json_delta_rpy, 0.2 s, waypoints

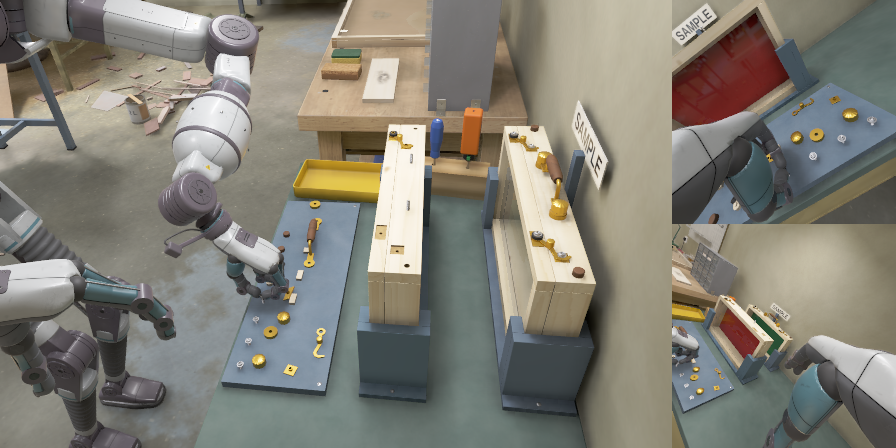R 620 -516 346, 25 15 -96, 84 46 29, 119, tips 21 -14 152, 30 130 154, 6 130 155. L 643 -115 16, 0 0 -100, -100 0 0, 0, tips 24 -45 133, 27 -68 135, 9 -55 83. Base. Camera 952 -829 783, -16 77 -62, 99 15 -6

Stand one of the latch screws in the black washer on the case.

{"right": {"position": {"x": 0.1, "y": 0.0, "z": -0.1}, "thumb": {"thumb_x": -0.1, "thumb_y": 0.1, "thumb_z": 0.0}}, "left": {"position": {"x": 0.0, "y": 0.0, "z": 9.0}, "rotation": {"roll": -0.1, "pitch": 0.0, "yaw": 0.1}, "thumb": {"thumb_x": 0.5, "thumb_y": -3.1, "thumb_z": -1.2}, "index": {"index_x": -0.1, "index_y": 2.7, "index_z": -1.3}, "middle": {"middle_x": 0.0, "middle_y": 0.0, "middle_z": -0.1}}, "base": {"forward": 0.1, "left": 0.1, "turn_left": 0.0}}
